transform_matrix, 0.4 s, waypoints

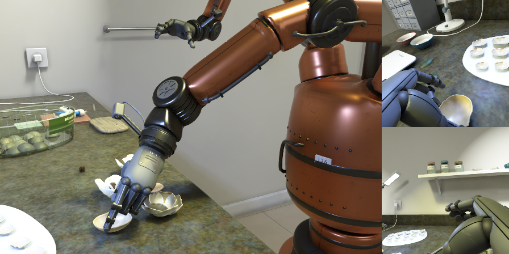R 437 -283 282, 44 80 -42, 87 -25 43, 81, tips 13 -10 103, 18 89 104, 3 90 105, -11 90 102. L 745 139 35, 49 -20 -85, -38 -93 0, 53, tips 13 5 105, 13 -84 105, 5 -36 63, -8 -34 55. Camera 864 659 328, -43 -86 -28, -89 45 0
right matrix: -0.238 0.866 0.441 0.437 0.551 -0.253 0.795 -0.283 0.800 0.432 -0.417 0.282; gripper: 0.081; thumb: 0.013 -0.010 0.103; index: 0.018 0.089 0.104; middle: 0.003 0.090 0.105; ring: -0.011 0.090 0.102
left matrix: 0.785 -0.379 0.490 0.745 -0.319 -0.925 -0.204 0.139 0.531 0.004 -0.848 0.035; gripper: 0.053; thumb: 0.013 0.005 0.105; index: 0.013 -0.084 0.105; middle: 0.005 -0.036 0.063; ring: -0.008 -0.034 0.055

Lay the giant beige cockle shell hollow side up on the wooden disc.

left matrix: 0.786 -0.379 0.488 0.745 -0.321 -0.925 -0.201 0.139 0.528 0.001 -0.849 0.007; gripper: 0.054; thumb: 0.013 0.006 0.105; index: 0.013 -0.085 0.105; middle: 0.006 -0.036 0.063
